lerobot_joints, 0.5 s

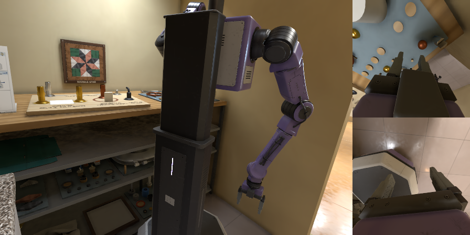R joints 39 22 40 63 -147 -25 118, 199 -242 420, 0 0 -100, 0 -100 0, 94. L joints 140 -5 -6 91 19 -54 26, 561 276 977, 5 8 -100, 29 -95 -6, 43. Torso joints 761. Base. Camera -688 -356 1082, 80 54 -27, 58 -81 7
{"right_j1.pos": 38.6, "right_j2.pos": 22.5, "right_j3.pos": 39.5, "right_j4.pos": 62.7, "right_j5.pos": -147.1, "right_j6.pos": -25.3, "right_j7.pos": 117.9, "right_grip.pos": 100, "left_j1.pos": 139.5, "left_j2.pos": -4.8, "left_j3.pos": -6.4, "left_j4.pos": 90.8, "left_j5.pos": 19.2, "left_j6.pos": -54.1, "left_j7.pos": 26.4, "left_grip.pos": 45, "t1.pos": 760.8, "forward.pos": 0.0, "left.pos": 0.0, "turn_left.pos": 0.0}

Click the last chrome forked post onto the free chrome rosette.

{"right_j1.pos": 38.6, "right_j2.pos": 22.5, "right_j3.pos": 39.6, "right_j4.pos": 62.7, "right_j5.pos": -147.2, "right_j6.pos": -25.4, "right_j7.pos": 117.9, "right_grip.pos": 100, "left_j1.pos": 123.8, "left_j2.pos": -3.4, "left_j3.pos": 1.2, "left_j4.pos": 65.1, "left_j5.pos": 20.1, "left_j6.pos": -68.9, "left_j7.pos": 21.7, "left_grip.pos": 45, "t1.pos": 760.8, "forward.pos": 0.0, "left.pos": 0.0, "turn_left.pos": 0.0}
